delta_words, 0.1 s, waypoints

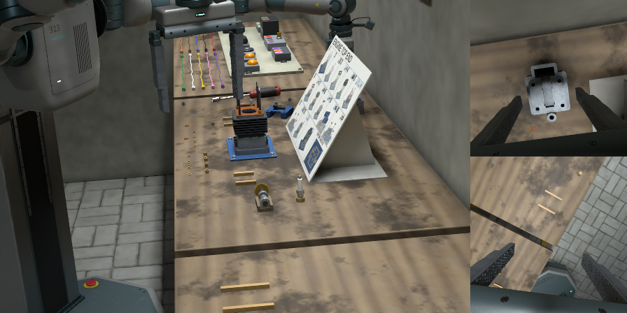R -81 385 1292, 0 100 0, -91 0 -40, 128. L 286 660 2221, 0 100 0, 7 -1 -100, 102. Base. Camera 734, -2 36 93, 100 6 0

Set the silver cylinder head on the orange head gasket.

R near 1 ccw 1 L left 1 down 37 B500500500
